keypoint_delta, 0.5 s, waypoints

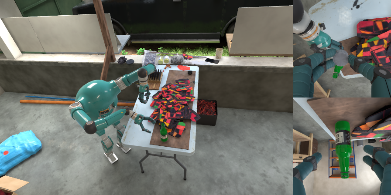R -94 1176 984, 78 55 -31, 37 0 93, 81, tips 0 -49 146, 12 49 147, -12 49 147. L -123 1006 1109, -2 98 -21, 62 18 76, 20, tips 0 18 144, 12 -19 146, -12 -19 146. Base. Camera 1312, -7 66 75, 99 11 0

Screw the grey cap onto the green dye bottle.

R563548476523471512508470479t500507500i500493500m500493500 L500500500491497489510502512t500474487i500523491m500524490 B500500500
